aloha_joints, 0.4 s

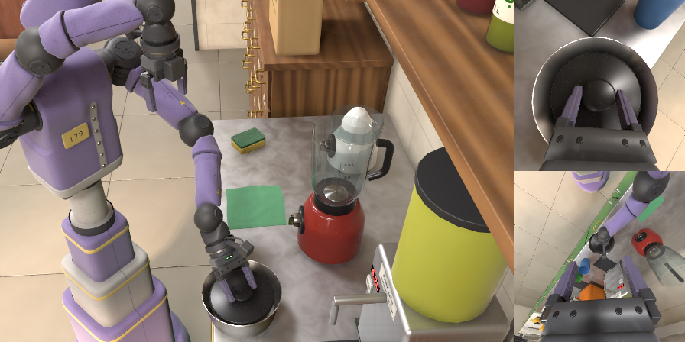R joints 148 -13 -127 44 -20 104 -133, 323 59 1360, 0 0 -100, 0 100 0, 68. L joints 60 16 -88 57 27 -36 -121, 512 48 931, 67 -15 -73, -22 -98 1, 50. Torso joints 498. Camera 1006 -475 1921, -49 57 -66, 76 65 0
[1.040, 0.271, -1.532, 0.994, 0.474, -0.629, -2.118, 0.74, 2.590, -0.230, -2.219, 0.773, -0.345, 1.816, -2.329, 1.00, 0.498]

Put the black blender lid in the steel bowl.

[0.994, 0.179, -1.543, 0.786, 0.468, -0.503, -2.139, 0.59, 2.589, -0.230, -2.219, 0.772, -0.344, 1.816, -2.329, 1.00, 0.498]
